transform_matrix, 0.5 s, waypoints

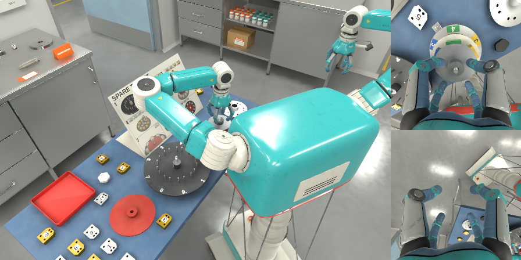R 277 -410 269, 0 0 -100, 0 100 0, 71, tips 0 -42 123, 42 0 123, 0 42 123, -42 0 123. L 338 110 134, 0 -1 -100, 65 -76 1, 55, tips 0 34 123, 34 0 123, 0 -35 123, -34 0 123. Base. Camera -421 544 908, 66 -28 -70, -40 -91 -2
right matrix: -1.000 0.000 0.000 0.277 0.000 1.000 0.001 -0.410 0.000 0.001 -1.000 0.269; gripper: 0.071; thumb: 0.000 -0.042 0.123; index: 0.042 0.000 0.123; middle: 0.000 0.042 0.123; ring: -0.042 0.000 0.123
left matrix: 0.758 0.652 0.004 0.338 0.652 -0.758 -0.006 0.110 -0.001 0.007 -1.000 0.134; gripper: 0.055; thumb: 0.000 0.034 0.123; index: 0.034 0.000 0.123; middle: 0.000 -0.035 0.123; ring: -0.034 0.000 0.123
base: 0.000 0.000 0.000

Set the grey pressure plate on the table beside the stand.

right gripper: 0.070; index: 0.042 0.000 0.124; middle: 0.000 0.042 0.124; ring: -0.042 0.000 0.124
left matrix: 0.759 0.651 0.005 0.338 0.651 -0.759 -0.006 0.110 0.000 0.008 -1.000 0.110; gripper: 0.038; thumb: 0.000 0.025 0.123; index: 0.027 0.000 0.123; middle: 0.000 -0.026 0.123; ring: -0.027 0.000 0.123
